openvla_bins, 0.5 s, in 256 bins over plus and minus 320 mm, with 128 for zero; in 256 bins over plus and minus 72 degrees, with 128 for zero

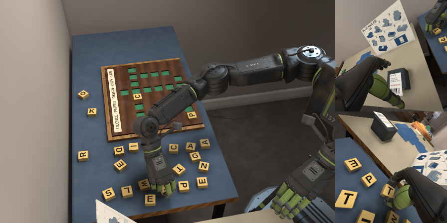R -9 246 1125, -1 70 71, 44 64 -63, 29, tips 15 26 124, 24 70 126, 6 70 125, -10 40 61, -21 39 56. L 326 224 900, -1 70 71, 85 -37 38, 96, tips 15 12 123, 21 -106 124, 4 -106 125, -13 -107 122, -28 -104 102. Base. Camera 1016, 0 -70 -71

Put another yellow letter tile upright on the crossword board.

127 96 142 128 147 146 39 128 128 128 128 128 128 128 128 128 128 128 126 128 128 127 128 128 128 128 128 128 255 128 128 128 128 128 128 128 128 128 128 128 128 128 128 128 128 128 128
